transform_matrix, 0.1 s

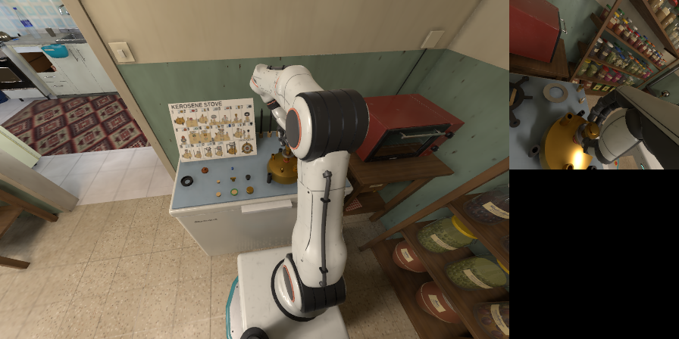R 560 -90 196, -1 1 -100, -62 -78 0, 37, tips 23 37 176, 34 95 178, 9 94 178, -15 61 80, -31 60 72. Base. Head -8 50. Camera 18 146 708, 64 -9 -77, -14 -99 0
matrix: 0.784 -0.620 -0.006 0.560 -0.620 -0.784 0.009 -0.090 -0.010 -0.003 -1.000 0.196; gripper: 0.037; thumb: 0.023 0.037 0.176; index: 0.034 0.095 0.178; middle: 0.009 0.094 0.178; ring: -0.015 0.061 0.080; little: -0.031 0.060 0.072
base: 0.000 0.000 0.000
head: -0.141 0.872

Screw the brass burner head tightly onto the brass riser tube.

matrix: 0.979 -0.204 -0.001 0.561 -0.204 -0.979 0.001 -0.090 -0.001 -0.001 -1.000 0.198; gripper: 0.050; thumb: 0.022 0.031 0.176; index: 0.034 0.102 0.178; middle: 0.009 0.104 0.177; ring: -0.015 0.059 0.085; little: -0.030 0.057 0.079
